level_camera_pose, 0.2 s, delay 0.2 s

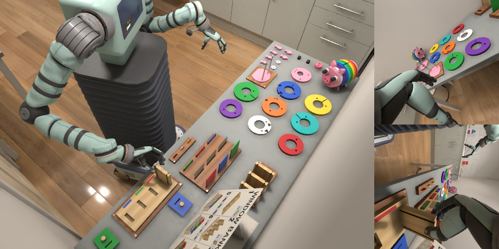R -133 918 453, 58 68 -44, 60 0 80, 25, tips 12 20 105, 18 58 105, 4 58 105. L 98 884 1043, 0 100 0, -96 0 28, 81, tips 13 10 103, 18 -89 104, 3 -90 105. Base. Camera 1023, -2 82 57, 100 3 0
R467729363558568456560500580025t500500500i500500500m500500500 L525721511500600500404500528081t500500500i500500500m500500500 B500500500

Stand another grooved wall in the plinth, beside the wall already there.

R472716363558568456560500580025 L524721511
